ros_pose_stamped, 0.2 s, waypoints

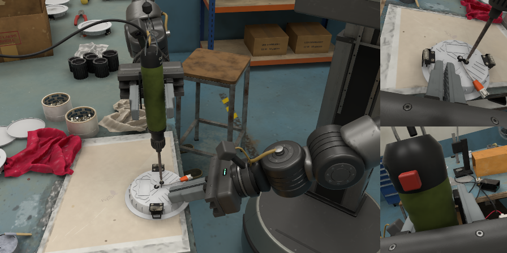R 718 -136 1016, 72 69 -2, 69 -73 0, 42. L 689 -117 822, 45 -79 -41, -87 -50 -1, 4. Camera 1069 211 1327, -65 -50 -57, -61 79 0
right_pose: {position: {x: 0.7181, y: -0.1356, z: 1.0161}, orientation: {x: -0.663, y: -0.264, z: -0.650, w: 0.260}}
right_gripper: {position: 0.0415}
left_pose: {position: {x: 0.6895, y: -0.1171, z: 0.8225}, orientation: {x: 0.725, y: -0.424, z: 0.470, w: 0.270}}
left_gripper: {position: 0.0045}

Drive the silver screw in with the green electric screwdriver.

right_pose: {position: {x: 0.7191, y: -0.1352, z: 1.0089}, orientation: {x: -0.663, y: -0.265, z: -0.651, w: 0.259}}
right_gripper: {position: 0.0348}
left_pose: {position: {x: 0.6900, y: -0.1167, z: 0.8165}, orientation: {x: 0.729, y: -0.425, z: 0.465, w: 0.268}}
left_gripper: {position: 0.0072}
